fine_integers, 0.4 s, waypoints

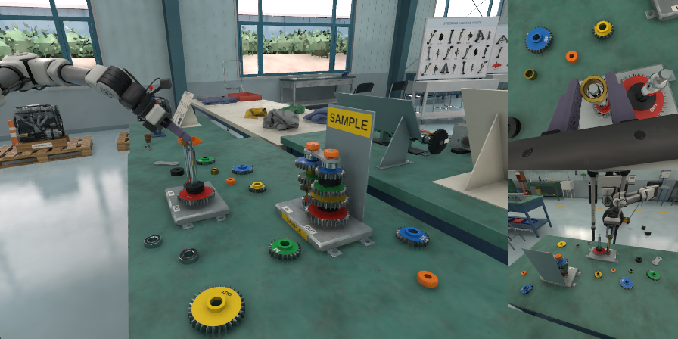R 706 -35 200, 68 -19 -71, -25 -97 1, 28. Base. Camera 381 -800 389, 56 75 -35, 79 -61 -3
70581,-3458,20040,27835,-3489,11513,2844,0,0,0

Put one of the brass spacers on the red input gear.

70606,-3395,13992,27844,-3497,11525,0,-3,-12,0
